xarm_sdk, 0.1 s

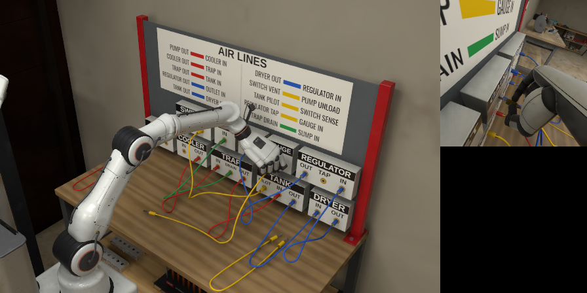R 803 -212 209, 34 -1 -94, -4 -100 0, 0, tips 26 52 155, 26 80 157, 9 64 89, -14 62 79, -31 59 72. Base. Camera -508 -981 1251, 67 52 -53, 62 -79 0
arm.set_servo_cartesian([803.1, -212.4, 209.0, -179.8, -20.1, -2.1])
arm.set_gripper_position(0)
arm.move_thumb(25.7, 51.7, 154.9)
arm.move_index(25.8, 80.1, 156.9)
arm.move_middle(9.3, 63.7, 88.6)
arm.move_ring(-14.1, 61.5, 79.0)
arm.move_little(-31.1, 59.3, 71.9)
base.move(0.0, 0.0, 0.0)

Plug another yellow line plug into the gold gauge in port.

arm.set_servo_cartesian([809.0, -212.2, 213.0, -179.8, -20.1, -2.1])
arm.move_thumb(26.8, 59.2, 151.3)
arm.move_index(26.8, 74.0, 153.8)
arm.move_middle(9.4, 63.8, 88.7)
arm.move_ring(-14.5, 61.3, 79.3)
arm.move_little(-30.3, 59.0, 72.7)
